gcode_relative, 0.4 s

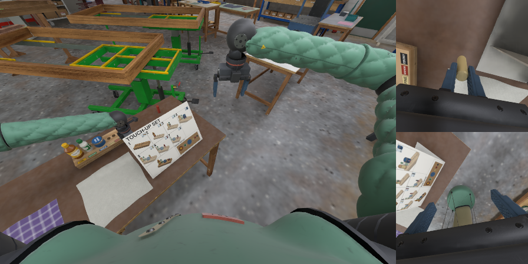R 621 -160 1289, 0 0 -100, 0 -100 0, 110. L 628 388 937, 0 0 -100, -72 -70 0, 21. Base. Head -3 52. Camera 140 -2 1639, 61 -3 -79, -5 -100 0

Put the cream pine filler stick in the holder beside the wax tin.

T1 G91 G1 X-0.3 Y-0.3 Z0.1
T2 G91 G1 X23.4 Y64.1 Z27.5 A0.0 B0.0 C0.0 S16.2
